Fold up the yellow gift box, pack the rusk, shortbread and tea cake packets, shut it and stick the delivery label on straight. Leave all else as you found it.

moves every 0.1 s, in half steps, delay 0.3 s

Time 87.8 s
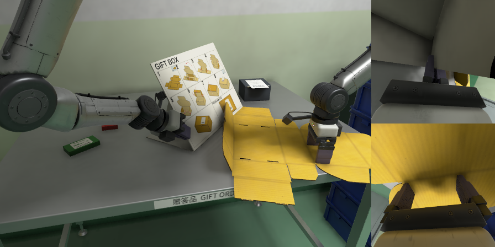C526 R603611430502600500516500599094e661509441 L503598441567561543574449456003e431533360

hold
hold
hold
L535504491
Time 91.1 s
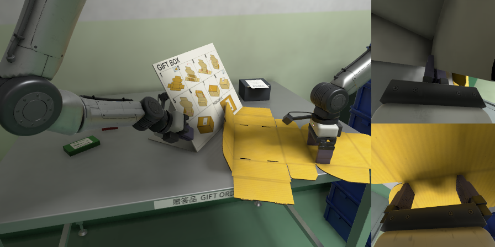C526 R603611430502600500516500599094e661509441 L506598439566561544575449458003e434534358

L529500494
hold
hold
hold
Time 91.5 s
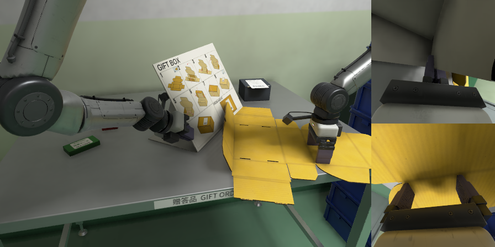C526 R603611430502600500516500599094e661509441 L506598439566560544575449458003e434534358

hold
L526500493
L526500493493500492500
L526500493
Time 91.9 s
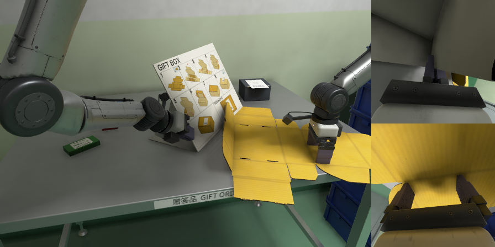C526 R603611430502600500516500599094e661509441 L506598439566560544575449458003e434534357

hold
L526502493
hold
hold
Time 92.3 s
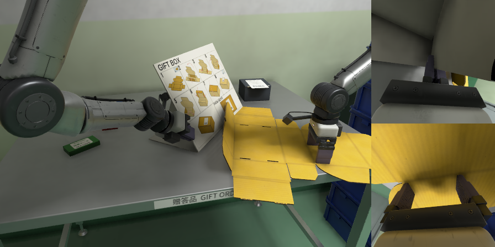C526 R603611430502600500516500599094e661509441 L507598439566561545575449458003e435534357

L526500493
hold
hold
hold
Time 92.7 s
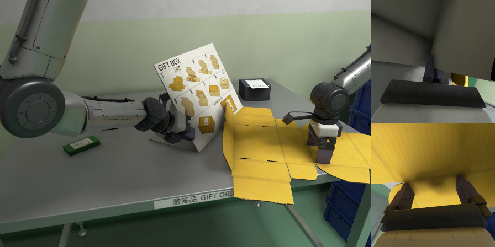C526 R603611430502600500516500599094e661509441 L507598439566560545575449458003e435535357

hold
hold
L523500493
hold
L523500493
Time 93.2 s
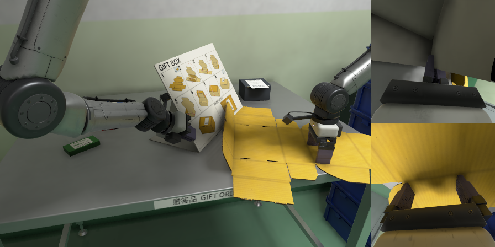C526 R603611430502600500517500599094e661509441 L507598439566560545575449459003e436535356

L523500493495500491500
hold
hold
L522500494
L522500494
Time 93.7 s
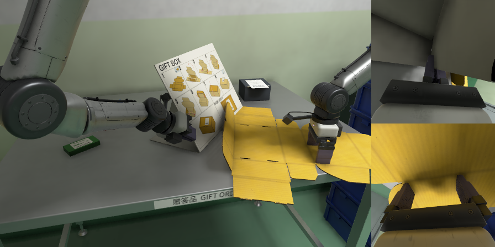C526 R603611430502600500517500599094e661509441 L508598439566560545576449459003e436535356

L522500494
hold
hold
L522500494
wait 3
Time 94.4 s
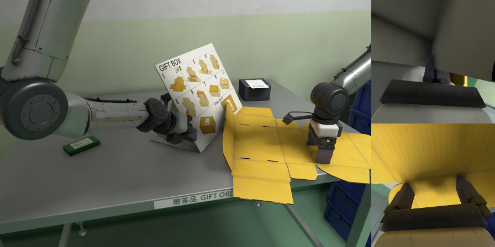C526 R603611430502600500517500599094e661509441 L508598438565560546576449459003e437535355

hold
L520500496493502492500
hold
hold
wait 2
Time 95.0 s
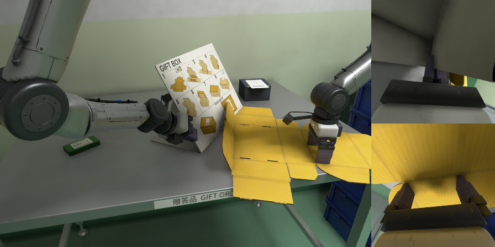C526 R603611430502600500517500599094e661509441 L509598438565560546576449460003e437535355

L517500496
L520500496
L520500496495502494500
L522500494
L522500494
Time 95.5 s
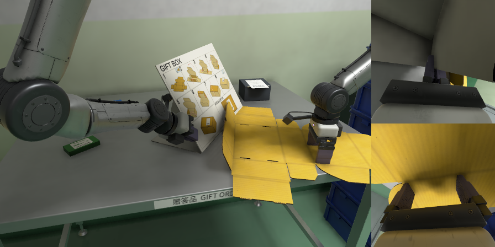C526 R603611430502600500517500599094e661509441 L509598438565560546576448460003e438535355

L523500496493502492500
L524500495
L524500495
L524500495495502491500
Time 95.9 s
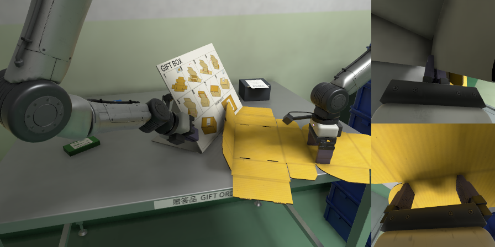C526 R603611430502600500517500599094e661509441 L509598438565560547576449460003e439535354

L524500495
hold
L524498495493502492500
hold
L523500493495502491500
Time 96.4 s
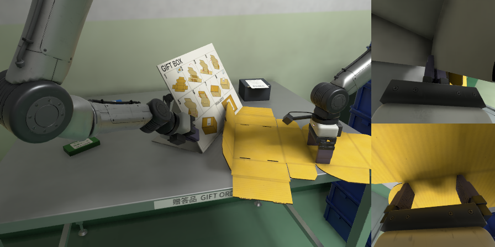C526 R603611430502600500517500599094e661509441 L510598438565560547576449461003e440536354

L523502493
hold
L524500495
L524498495493500492500
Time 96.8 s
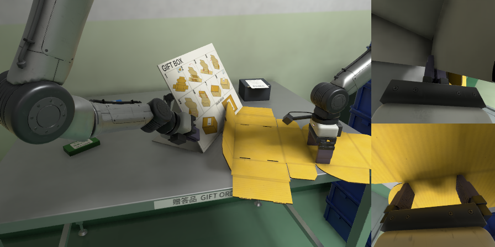C526 R603611430502600500517500599094e661509441 L510598438564560547577449461003e440536353

hold
L523500493
hold
L523500493
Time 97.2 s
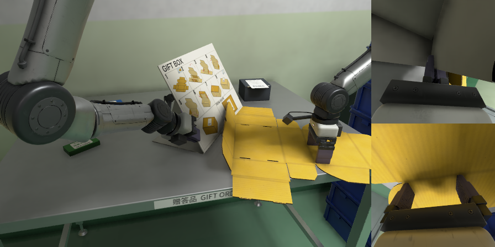C526 R603611430502600500517500599094e661509441 L511598437564561547577449461003e441536352

hold
hold
L523500493495502491500
hold
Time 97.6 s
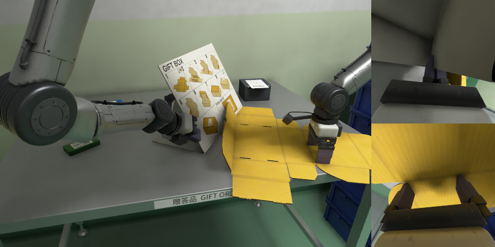C526 R603611430502600500517500599094e661509441 L511598437564561548577449462003e442536352

hold
L523500496495500491500
L523500496
hold
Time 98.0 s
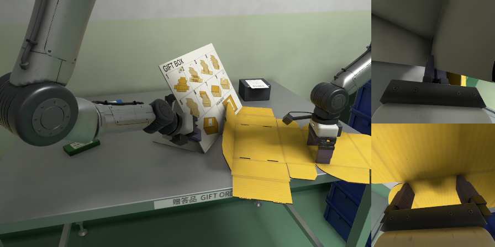C526 R603611430502600500516500599093e661509441 L511598437563561548577449462003e442536351

L522500494
L522500494
hold
L522500494
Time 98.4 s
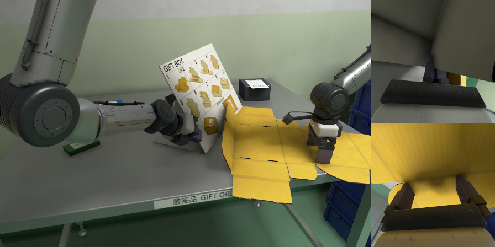C526 R603611430502600500517500599093e661509441 L512598437563561548578449463003e443536351

hold
L520500496
hold
L519500497493502492500
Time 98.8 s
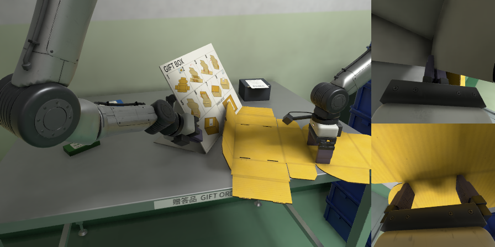C526 R603611430502600500517500599093e661509441 L512598436563560549577449463003e444536350

hold
hold
L514500498495502494500
L514500498
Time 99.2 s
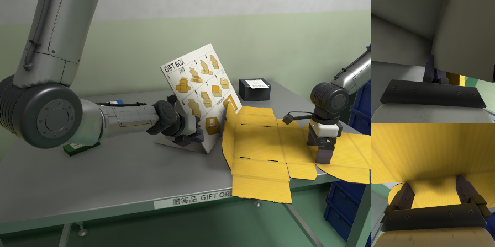C526 R603611430502600500517500599093e661510441 L513598436563560549577448463003e444536350

L513500497
L513502497
hold
hold
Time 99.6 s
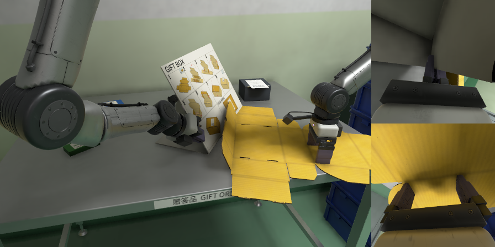C526 R603611430502600500517500598093e661510441 L514598436563560550578448464003e445536349

L510498496
L510498496493504492500
hold
hold
